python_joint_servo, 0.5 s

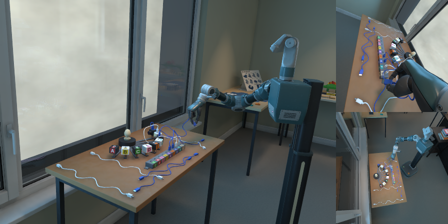R joints 41 47 -37 111 60 -77 13, 529 -133 176, -6 5 -100, 84 54 -3, 4, tips 15 34 125, 15 60 126, 7 45 63, -10 43 55, -22 42 51. Torso joints 733. Base. Camera 513 1655 714, 10 -96 -26, -99 -12 7
arm.servo_j([0.720, 0.813, -0.639, 1.944, 1.049, -1.342, 0.225])
arm.gripper.move(0.004)
arm.move_thumb(0.015, 0.034, 0.125)
arm.move_index(0.015, 0.060, 0.126)
arm.move_middle(0.007, 0.045, 0.063)
arm.move_ring(-0.010, 0.043, 0.055)
arm.move_little(-0.022, 0.042, 0.051)
torso.move(0.733)
base.move(0.000, 0.000, 0.000)

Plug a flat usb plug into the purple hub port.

arm.servo_j([0.931, 0.511, -0.897, 1.675, 0.837, -1.287, -0.175])
arm.gripper.move(0.000)
arm.move_thumb(0.018, 0.060, 0.114)
arm.move_index(0.020, 0.034, 0.115)
arm.move_little(-0.021, 0.041, 0.051)
